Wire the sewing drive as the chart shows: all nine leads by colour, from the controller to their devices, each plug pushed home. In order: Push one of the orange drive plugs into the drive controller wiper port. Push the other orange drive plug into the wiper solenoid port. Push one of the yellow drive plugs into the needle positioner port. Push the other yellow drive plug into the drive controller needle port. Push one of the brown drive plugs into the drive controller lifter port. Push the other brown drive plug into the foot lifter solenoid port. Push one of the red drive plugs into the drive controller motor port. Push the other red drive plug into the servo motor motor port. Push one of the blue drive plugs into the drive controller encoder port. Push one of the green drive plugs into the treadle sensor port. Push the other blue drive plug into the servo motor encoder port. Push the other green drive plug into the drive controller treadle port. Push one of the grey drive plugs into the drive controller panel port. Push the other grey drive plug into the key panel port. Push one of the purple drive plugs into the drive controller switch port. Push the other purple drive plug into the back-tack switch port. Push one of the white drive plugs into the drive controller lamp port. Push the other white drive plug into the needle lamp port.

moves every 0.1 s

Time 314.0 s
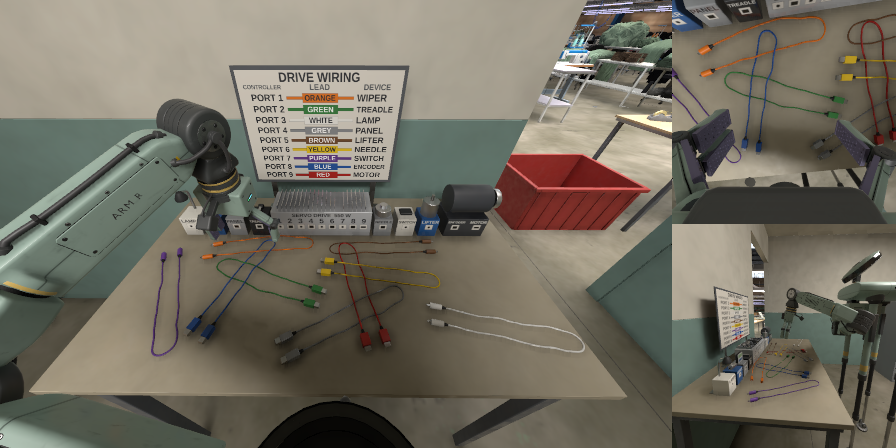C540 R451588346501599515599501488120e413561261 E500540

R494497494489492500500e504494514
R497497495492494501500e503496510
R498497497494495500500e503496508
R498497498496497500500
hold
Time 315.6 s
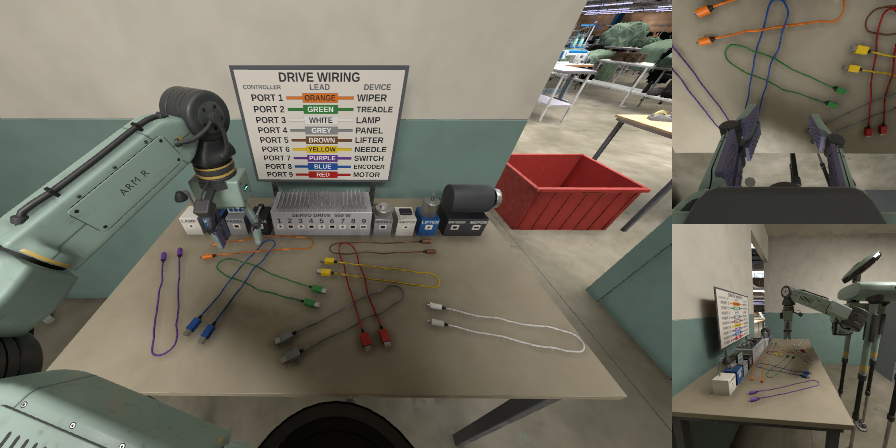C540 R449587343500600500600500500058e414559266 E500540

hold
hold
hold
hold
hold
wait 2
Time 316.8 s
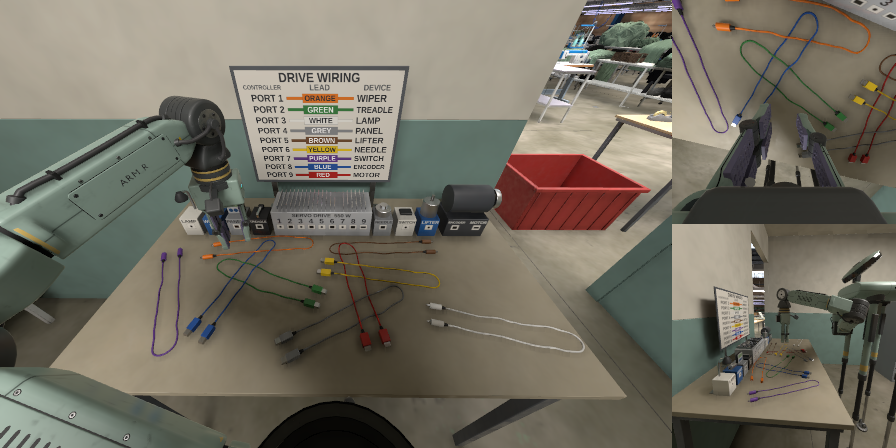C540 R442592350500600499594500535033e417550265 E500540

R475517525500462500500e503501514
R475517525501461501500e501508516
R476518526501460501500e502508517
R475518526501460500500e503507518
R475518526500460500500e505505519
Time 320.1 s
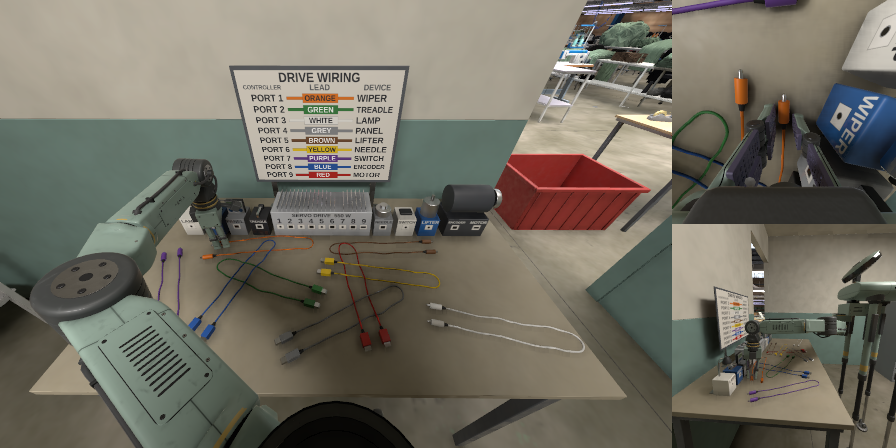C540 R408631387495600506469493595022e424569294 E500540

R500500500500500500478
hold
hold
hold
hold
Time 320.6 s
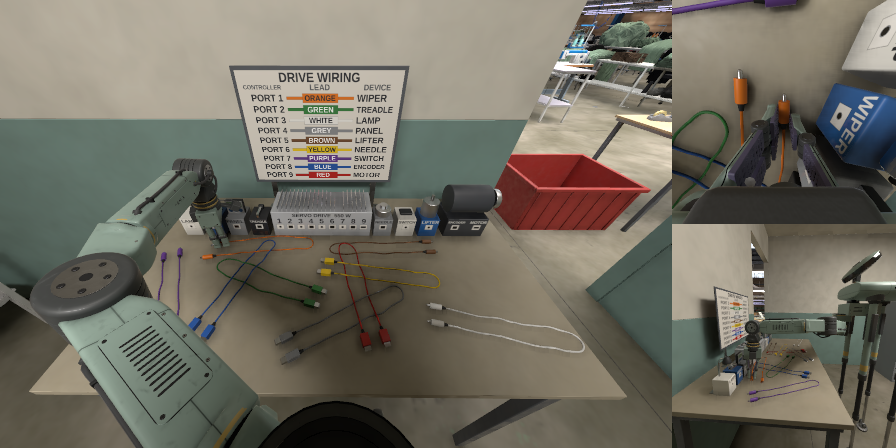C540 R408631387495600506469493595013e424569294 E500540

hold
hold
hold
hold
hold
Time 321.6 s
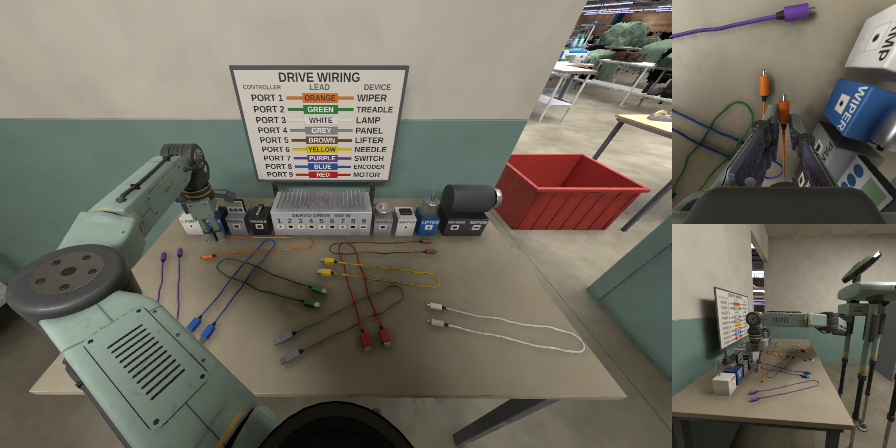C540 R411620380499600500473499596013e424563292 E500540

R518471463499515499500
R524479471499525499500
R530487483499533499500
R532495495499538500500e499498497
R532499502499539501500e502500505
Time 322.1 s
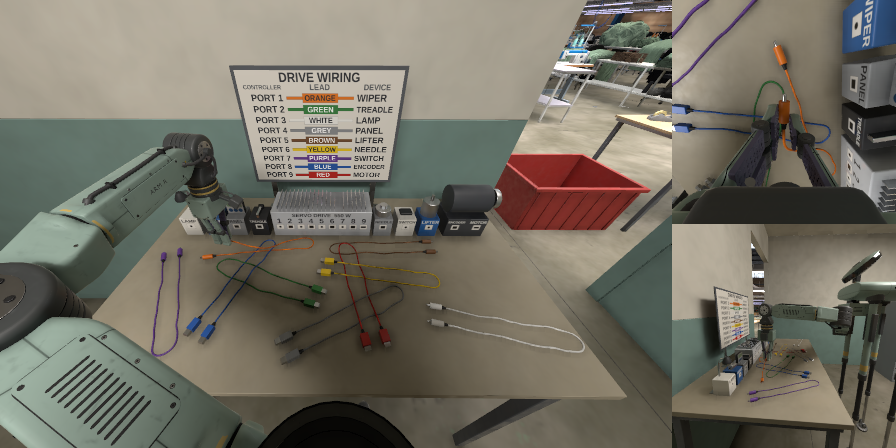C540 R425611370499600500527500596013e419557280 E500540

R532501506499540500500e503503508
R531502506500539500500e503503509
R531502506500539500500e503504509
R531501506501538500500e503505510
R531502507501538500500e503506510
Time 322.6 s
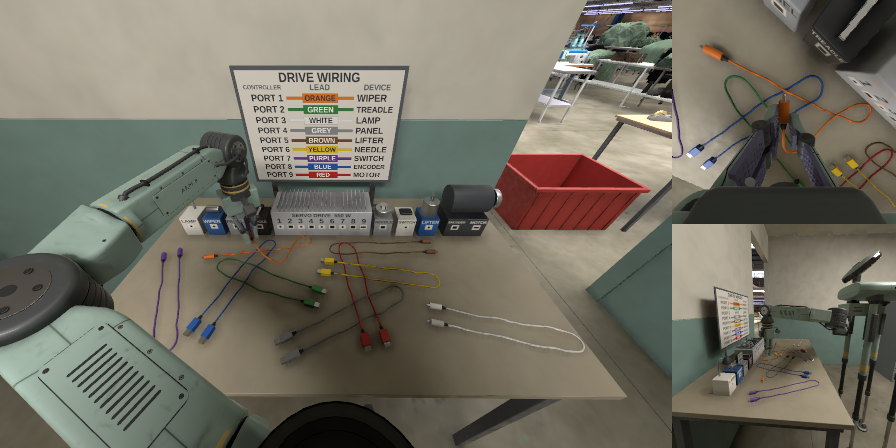C540 R441612374499600502584500555013e421559285 E500540

R531503507501539500500e504506512
R530506510500539500500e506508515
R527511514500535500500e508510519
R518518519500522500500e509512520
R508522522501510500500e509514520
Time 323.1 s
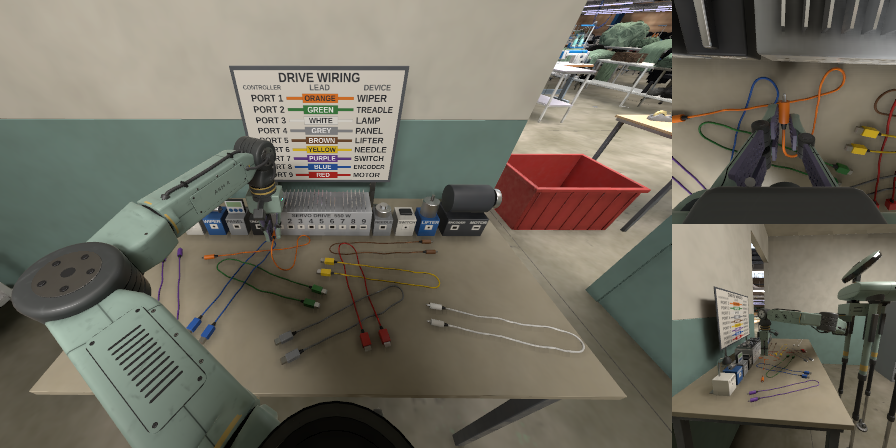C540 R454618381500600502600500501013e424564294 E500540

R502518518e507511515
R500512513e505505509
R500506508e503503505
R500503505
hold
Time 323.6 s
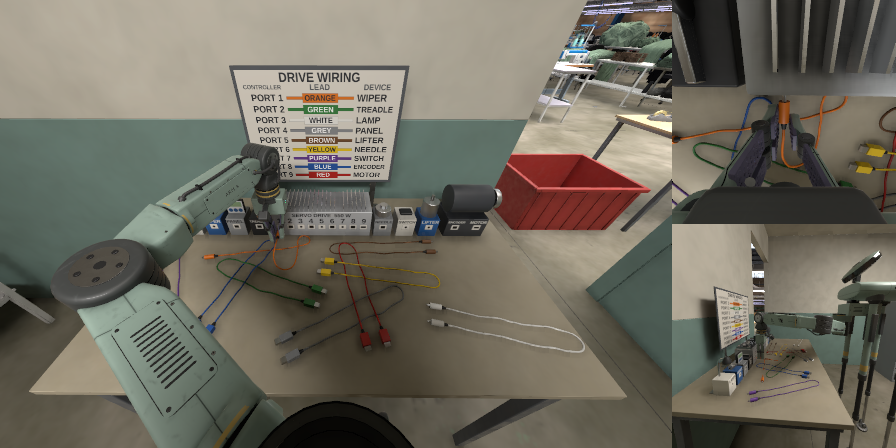C540 R455623387500600503600500500013e427567299 E500540

R500500500500501500500
hold
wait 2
R500499501500499500500
R499499503500498500500
R499500504
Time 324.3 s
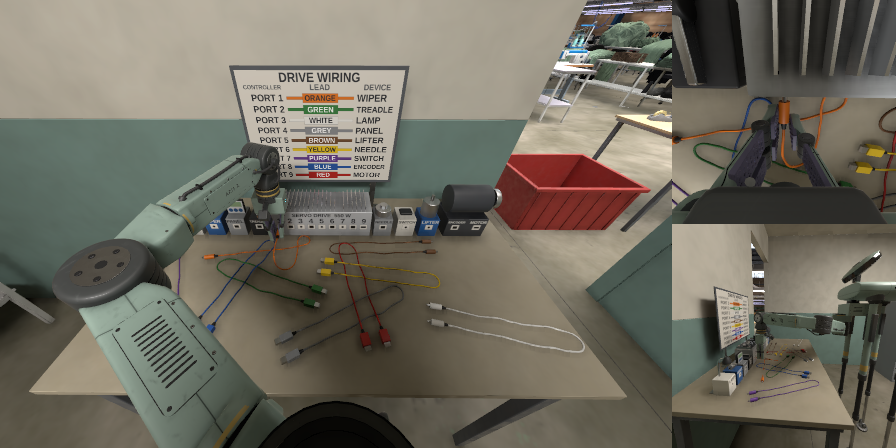C540 R454623387500600503600500501013e427567299 E500540

R500500505
R500500506
R500500506
R500500506
R500500506
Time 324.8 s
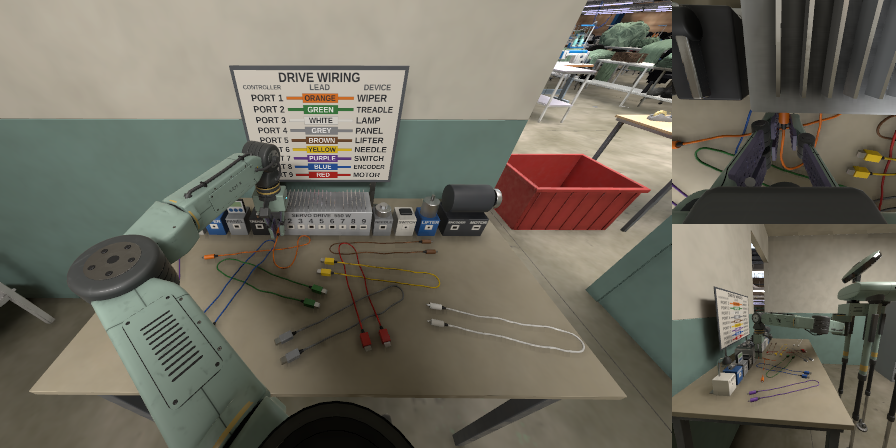C540 R454623390500600503600500501013e429568302 E500540

R500500506
R500500507
R500500508
R500501510
R500501510
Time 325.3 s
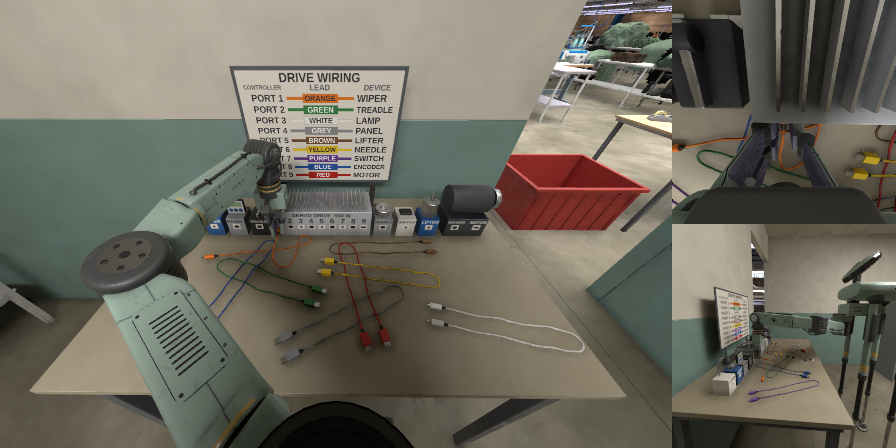C540 R454623392500600501600500501013e431568304 E500540

R500500511
R500500513
R500500515
R500502500500500500500
hold
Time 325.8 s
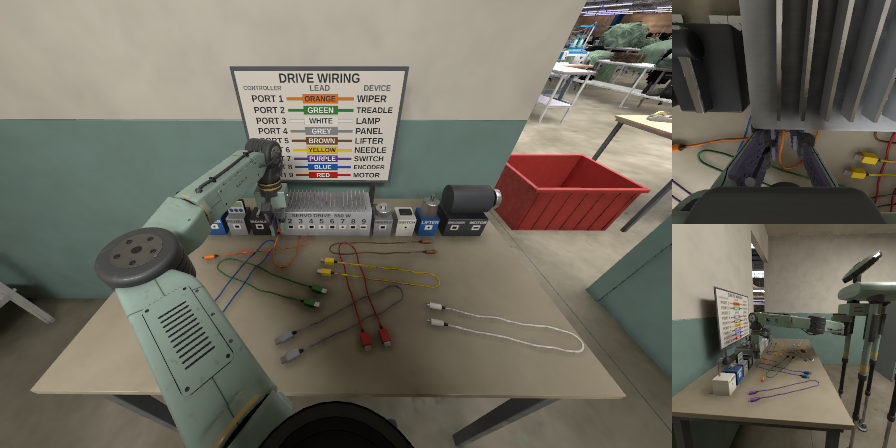C540 R454623393500600499600500501013e432568306 E500540

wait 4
R500500500500500500500
hold
hold
hold
R500500500500500500510
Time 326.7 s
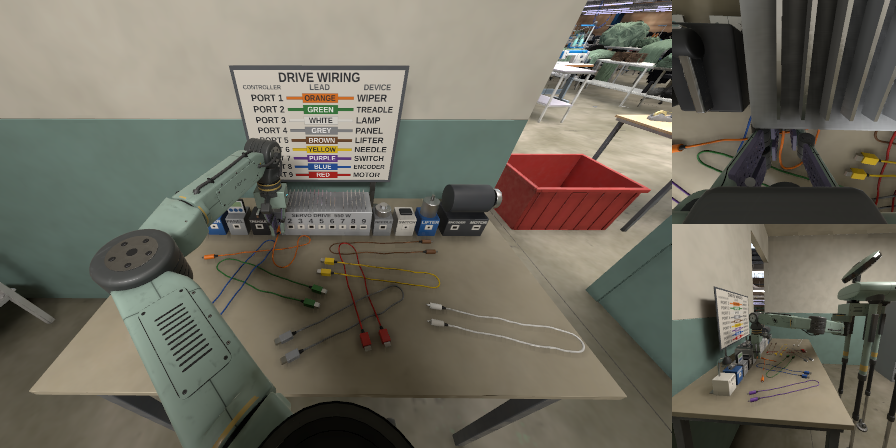C540 R454623392500600500600500501013e432568305 E500540

R500501499500500500507
hold
hold
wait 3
R499497500
R500494500
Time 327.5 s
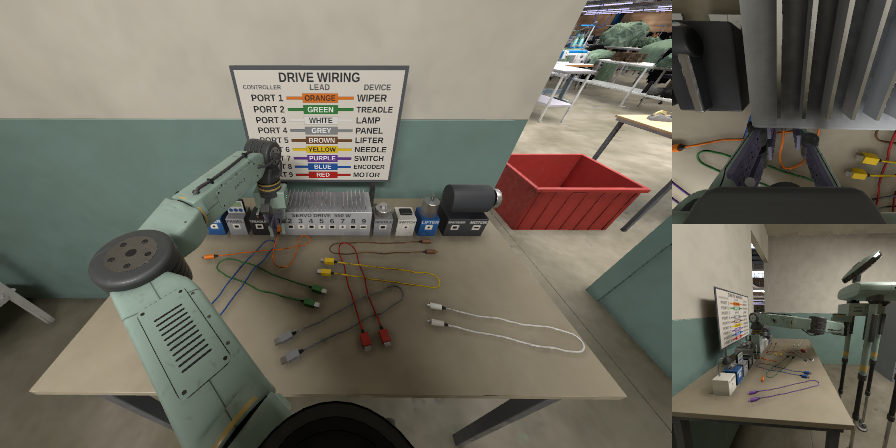C540 R454623392500600499600500501020e432568305 E500540

R500487499
R500481496
R499476489
R500476481
R500479467e484486475
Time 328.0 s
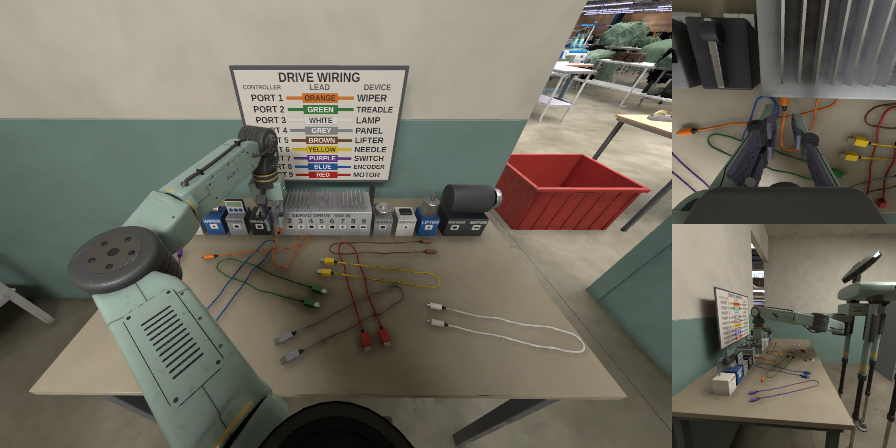C540 R454613387500600500600500501020e430564301 E500540

R499485457e479487465
R499489458
R500491465
R501496480
R500499492
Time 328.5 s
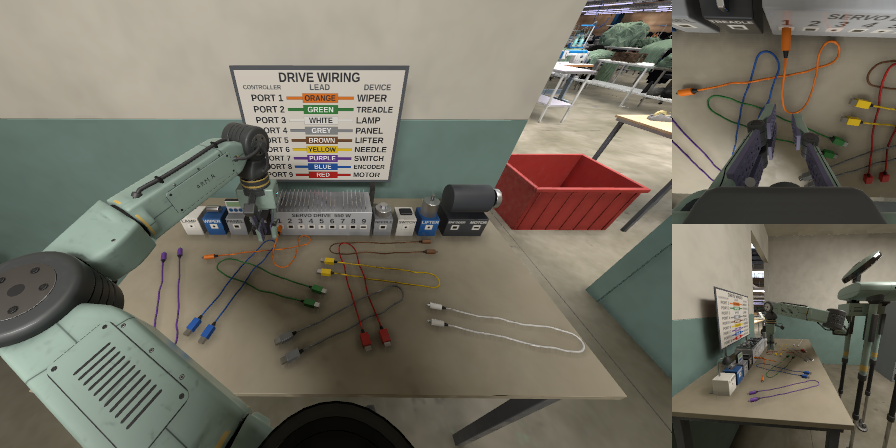C540 R454607369500600500600500501020e421560286 E500540

hold
hold
hold
hold
B501505500
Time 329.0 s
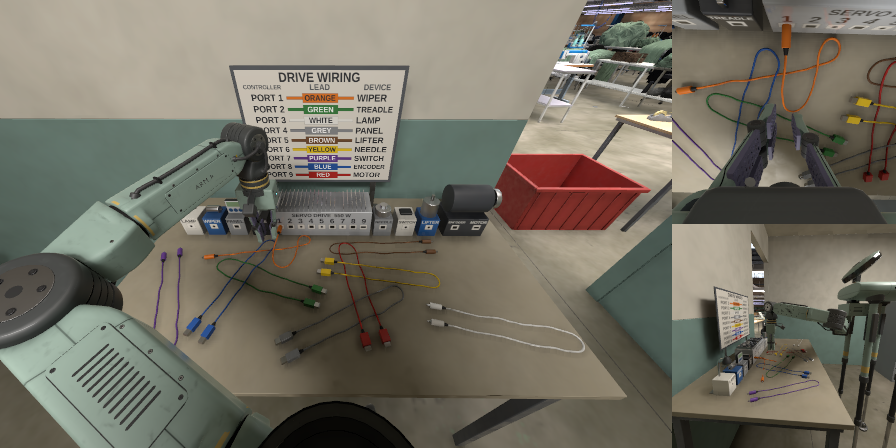C540 R454607369500600500600500501020e421560286 E500540

B503514500
B505523500
B506530500
B507534500
B507534500
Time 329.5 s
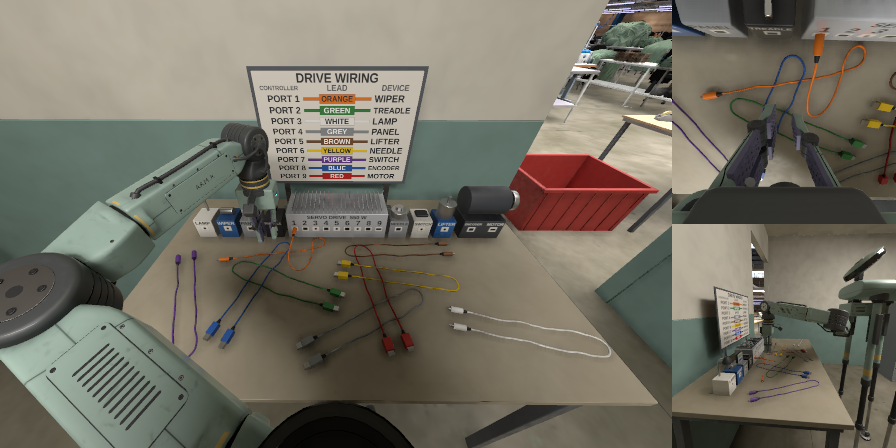C540 R454607369500600500600500501020e421560286 E500540

B506531500
B505524500
B503514500
hold
hold
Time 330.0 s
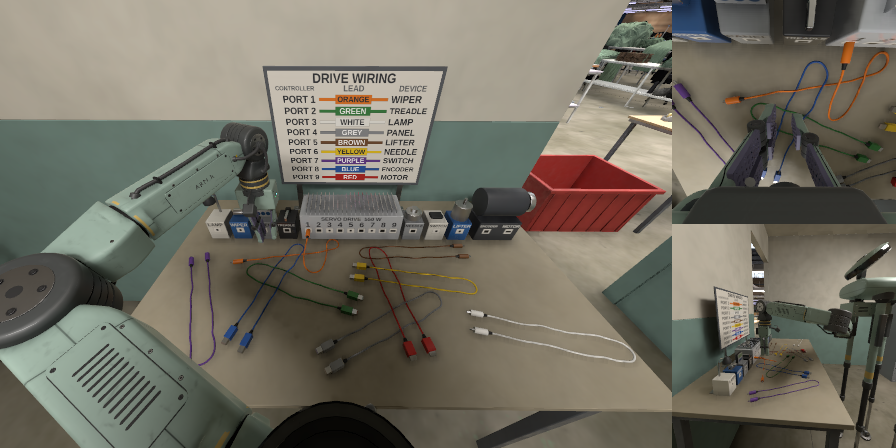C540 R454607369500600499600500501020e421560286 E500540

R497500495500495500536 B500500500
R492501490500488500500
R487502488500478500500
R487502490500470500500e495495485
R487502495500465500500e497493489
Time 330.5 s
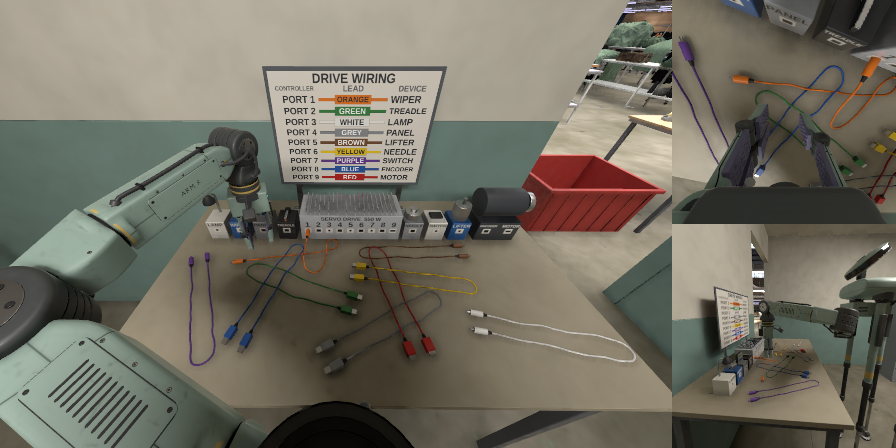C540 R449608364500600500593500537044e419559281 E500540

R486503499500460500500e498494491
R486504501500459501500e500495496
R487504503500459501500e501495498
R488504505500459500500e501496500
R487505506500458500500e501496499
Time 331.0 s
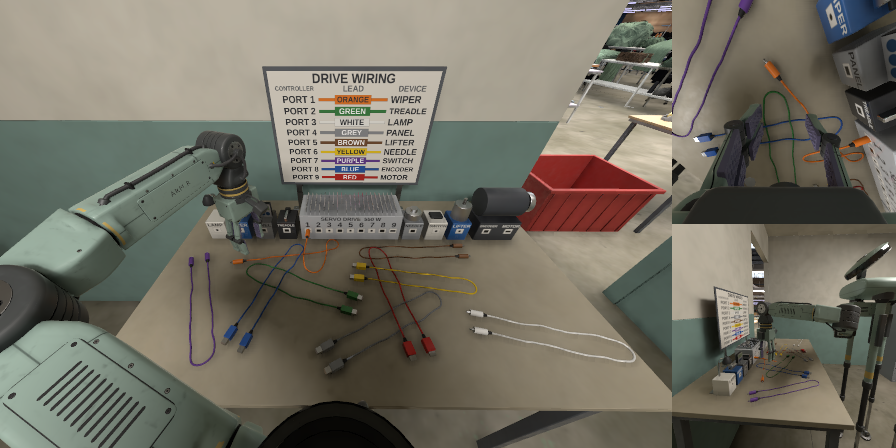C540 R442610366500600500541500591056e419557279 E500540

R486507506501458500500e501496500
R485508505501460500500e500498498
R483512503500464500500e499502499
R482515503500471500500e499504500
R484516502500482500500e498505499
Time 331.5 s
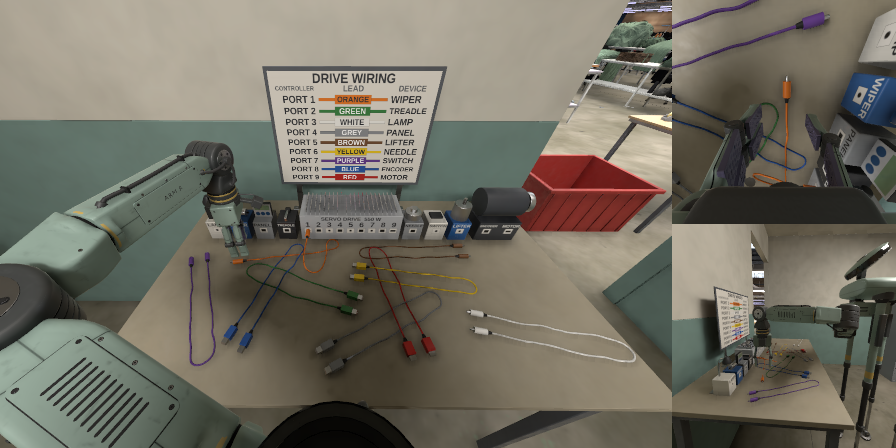C540 R433616368500600500479500598056e419556279 E500540

R487514501500490501500
R492509500
R496505500500499500500
hold
hold
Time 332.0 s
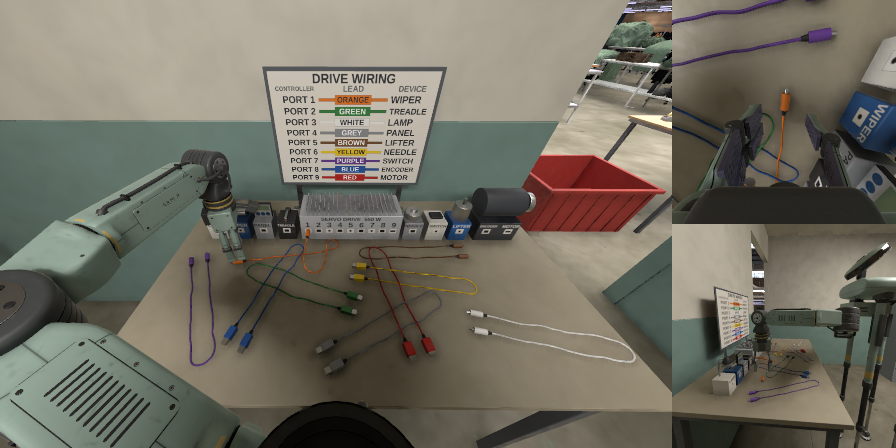C540 R430620368500600500473500596056e418559279 E500540

R500500500
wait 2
R501505500500503501468
R501511501500506502500
R501517501500507502500
R501521501500506502500
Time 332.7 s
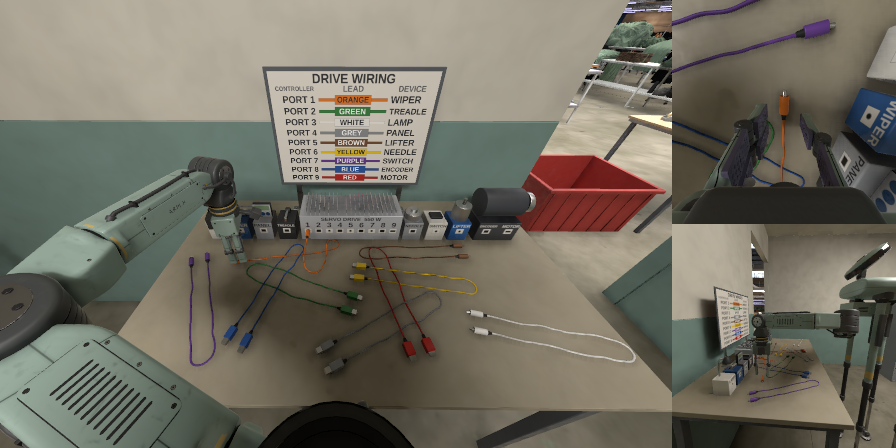C540 R430625368497600500481500598037e418561279 E500540

R501519500
R501516500500501501500
R500509500e500502501
R500505500e501498502
hold
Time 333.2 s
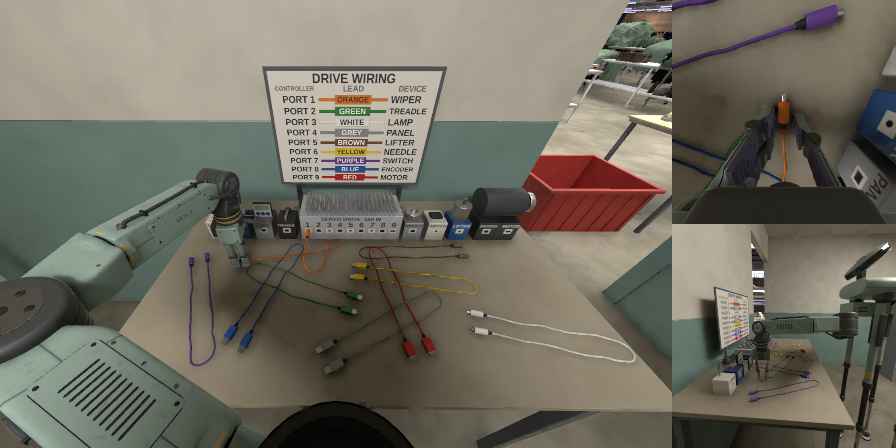C540 R430631368496600500483500599024e418563280 E500540

hold
R500500500
hold
hold
R500500500500500500476
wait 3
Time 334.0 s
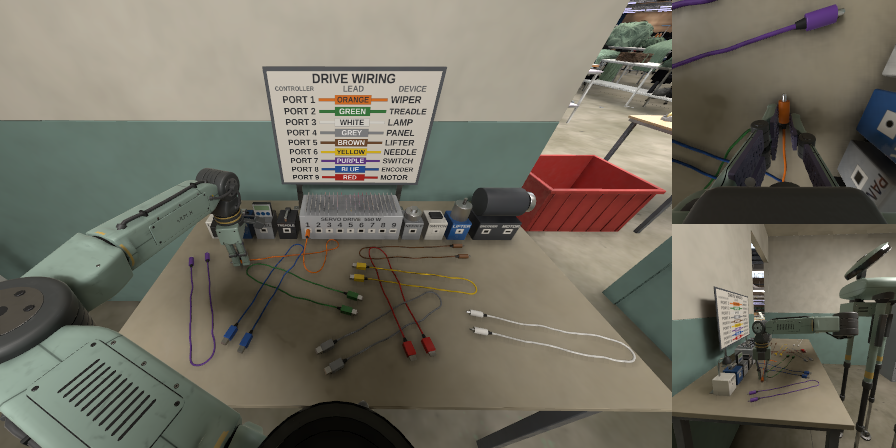C540 R430631368496600500483500599014e418563280 E500540

hold
hold
hold
hold
hold
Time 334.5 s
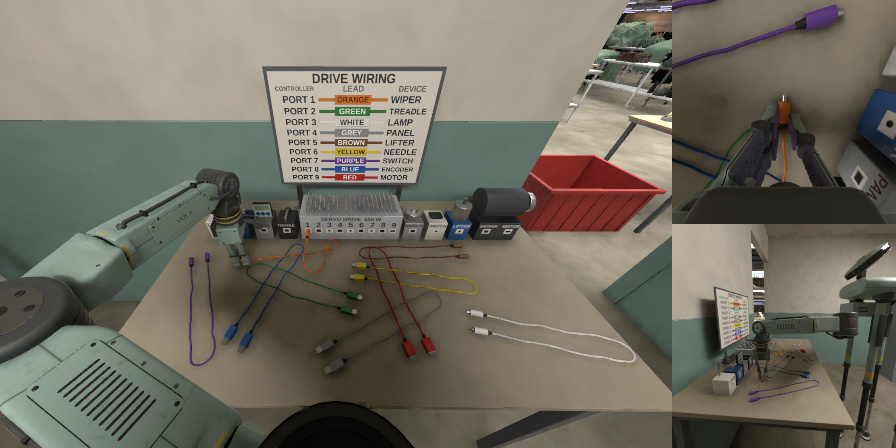C540 R430631368496600500483500599013e418563280 E500540

hold
R500491500500501499500
R500480499500501497500
R499467494500504497500
R497460491500509498500
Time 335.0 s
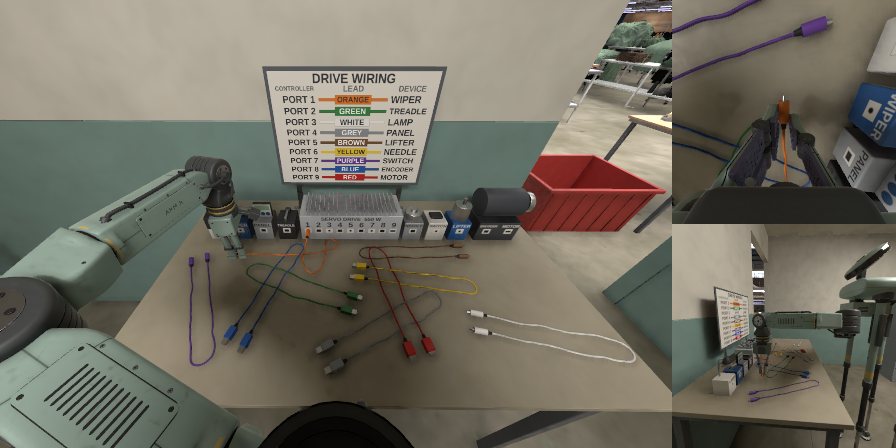C540 R430621367499600500488500599013e417561278 E500540

R496466493500522499500e501487493
R494478497499535500500e501494498
R494489502500543501500e501499503
R494495505500544501500
R494499507500543501500
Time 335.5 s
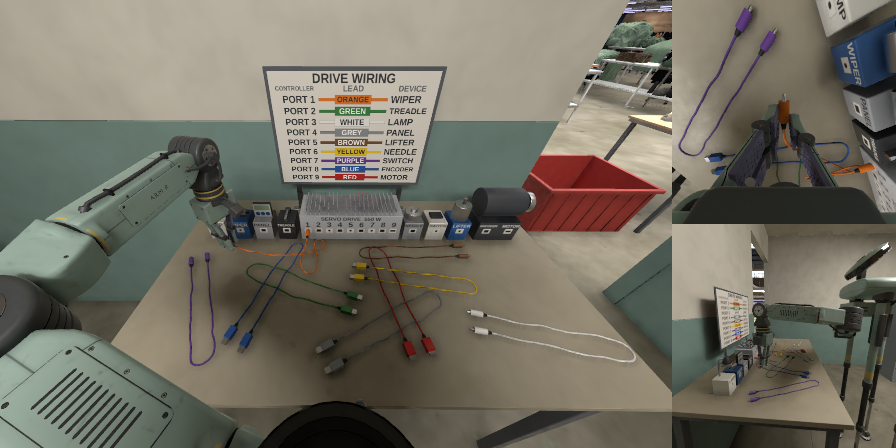C540 R427612367499600501553500585013e418558277 E500540

R494501507501544501500e500507506
R494503508501544501500e500506504
R494503509501543501500e500509506
R495506512501543501500e501510509
R495510515501541501500e503509512
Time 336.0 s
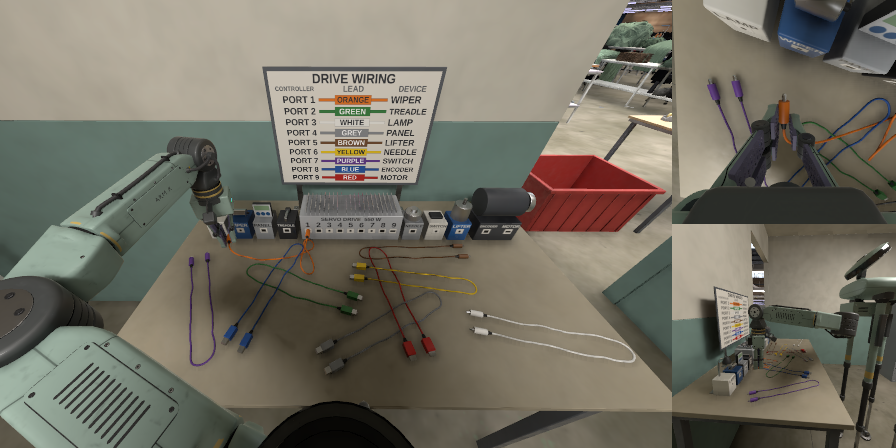C540 R424614372499600503598500521013e418563280 E500540

R497517519501530500500
R498521522501516500500
R499518519500507501500
R500512514500502501500
R500506508
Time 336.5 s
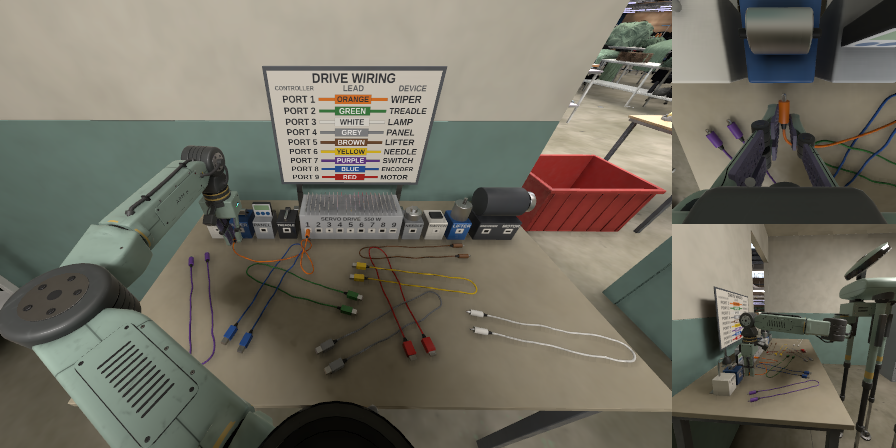C540 R423622381500600503600500499013e421569289 E500540

R500503504
hold
hold
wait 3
R499500501
R498500503
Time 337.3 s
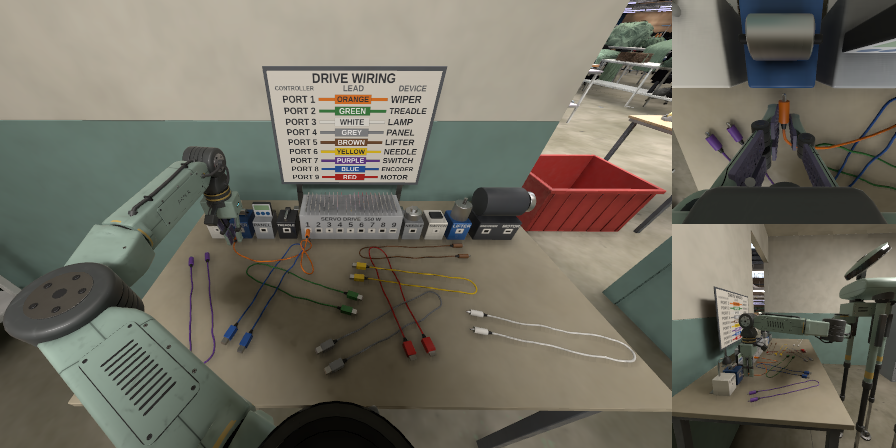C540 R423623382500600503600500499013e421569290 E500540

R499500504
R500500505
R500500506
R500500506
R500500506
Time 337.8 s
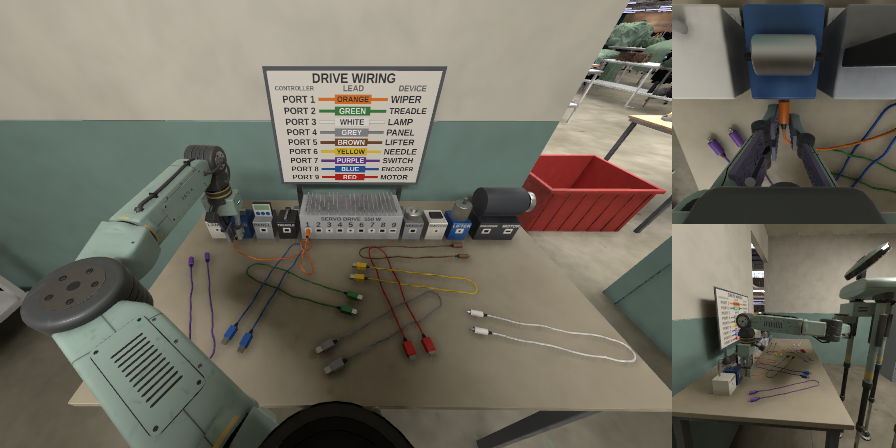C540 R423623385500600503600500499013e423569293 E500540

R500500506
R500500506
R500500507501499500500
R500501509
R500501511502500500500
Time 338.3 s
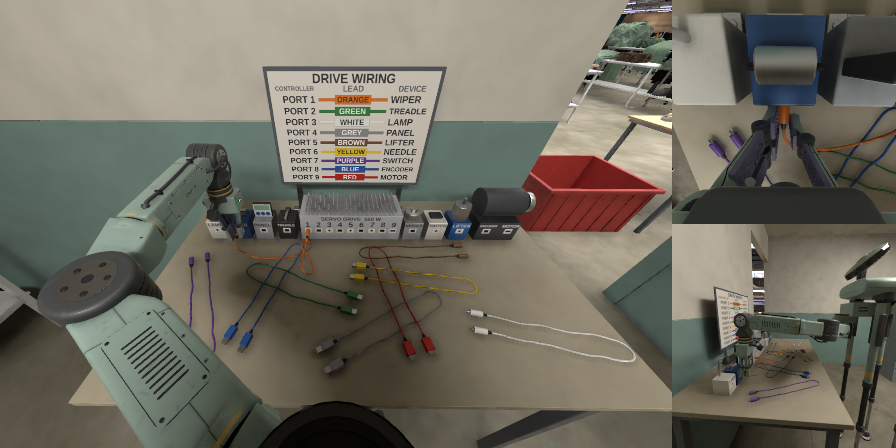C540 R423623387500600502600500500013e425570296 E500540

R500501511
R500501511
R500501513
R500501515
R500502500500500500500
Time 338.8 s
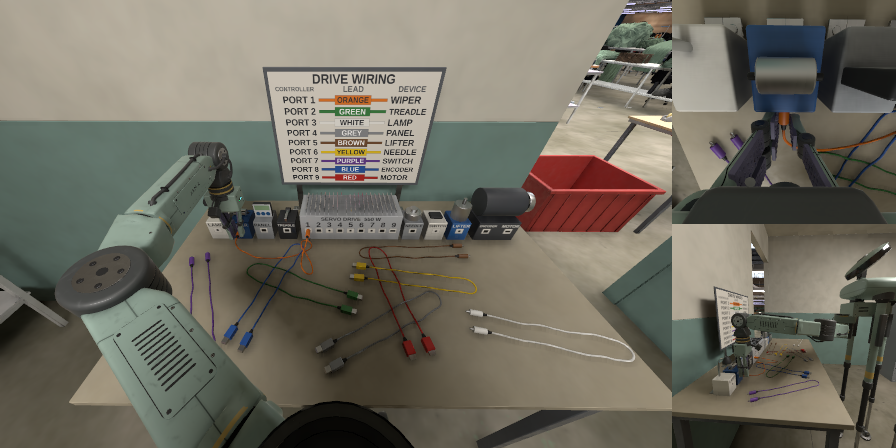C539 R423623389501600500600499500013e427570299 E500540

hold
R500502499
hold
hold
hold
R500500500500500500500
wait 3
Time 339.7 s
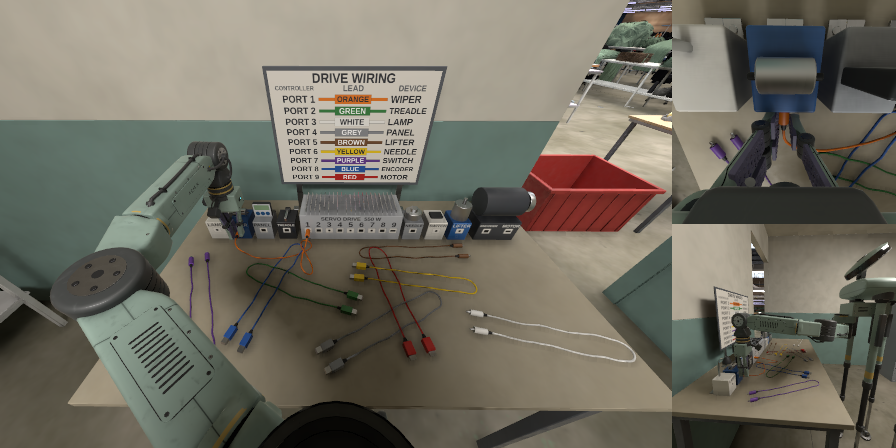C540 R423622388500600501600500500012e426570297 E500540

R500501500500500500510
R500501499500500500508
R499502499
hold
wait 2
R500499500
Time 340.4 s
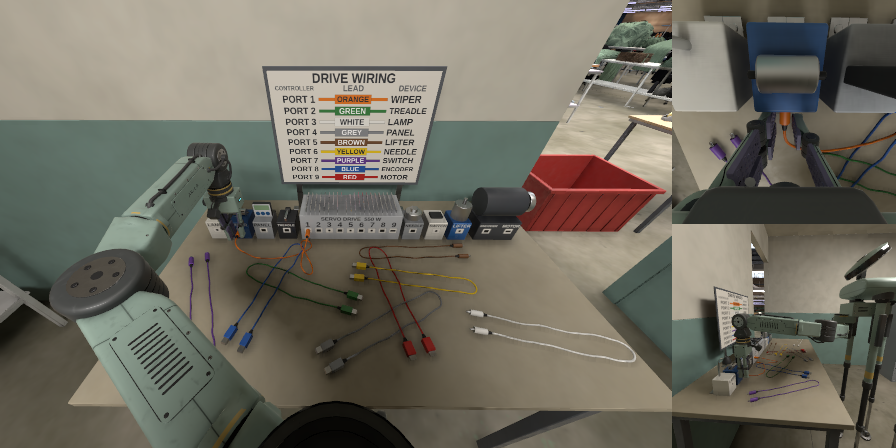C540 R422623388500600501600500500021e426570297 E500540

R500497500
R500493499
R500486498
R500481496
R500480492
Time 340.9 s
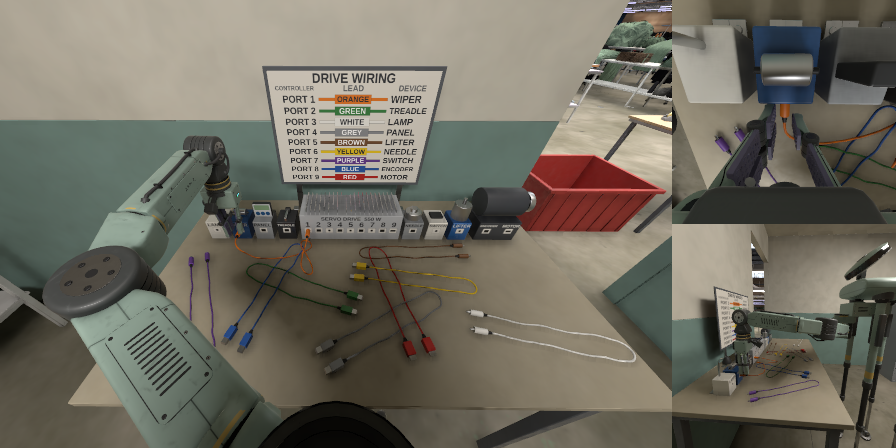C540 R422618387500600501600500500020e426568297 E500540

R500483490
R500490493
R500497497
hold
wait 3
R500500501
